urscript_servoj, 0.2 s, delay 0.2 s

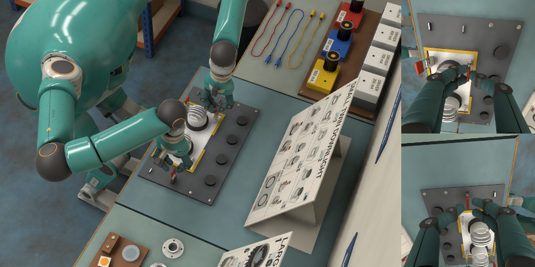R joints 119 89 -66 113 -74 98 54, 478 -281 79, -2 -1 -100, -100 0 2, 13, tips 0 -16 145, 12 15 147, -12 14 146. L joints 146 39 -94 87 -63 83 77, 496 -32 70, -5 0 -100, 100 3 -5, 0, tips 0 9 144, 12 -7 146, -12 -7 146. Torso joints 265. Base. Camera 878 -997 1347, -24 54 -81, 90 43 2
servoj([2.0709, 1.5581, -1.1466, 1.9728, -1.2933, 1.7142, 0.9378]) # right
rq_move(228) # right
set_thumb([0.000, -0.016, 0.145]) # right
set_index([0.012, 0.015, 0.147]) # right
set_middle([-0.012, 0.014, 0.146]) # right
servoj([2.5508, 0.6891, -1.6336, 1.5265, -1.0995, 1.4507, 1.3396]) # left
rq_move(255) # left
set_thumb([0.000, 0.009, 0.144]) # left
set_index([0.012, -0.007, 0.146]) # left
set_middle([-0.012, -0.007, 0.146]) # left
set_torso([0.265])
set_base([0.000, 0.000, 0.0000])

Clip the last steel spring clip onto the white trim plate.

rq_move(227) # right
set_index([0.012, 0.014, 0.146]) # right
servoj([2.5432, 0.6876, -1.6371, 1.5317, -1.1066, 1.4416, 1.3432]) # left
set_thumb([0.000, -0.017, 0.128]) # left
set_index([0.012, 0.014, 0.135]) # left
set_middle([-0.012, 0.013, 0.135]) # left
set_base([0.000, 0.000, 0.0001])
